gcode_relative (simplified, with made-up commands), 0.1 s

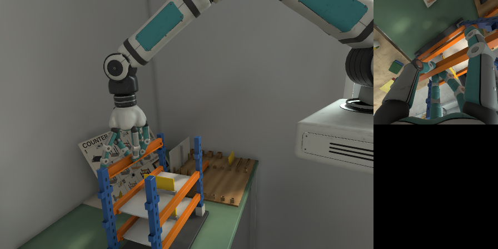R 563 365 1106, 1 -2 -100, -93 -37 0, 10, tips 0 -14 146, 89 -29 145, 6 11 146, -8 9 146, -89 -29 145. Base. Camera -13 699 1368, 69 -67 -26, -71 -71 -5

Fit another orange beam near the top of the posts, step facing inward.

G91 G1 X0.3 Y-1.2 Z-0.4 A0.0 B0.0 C0.0 S0.0
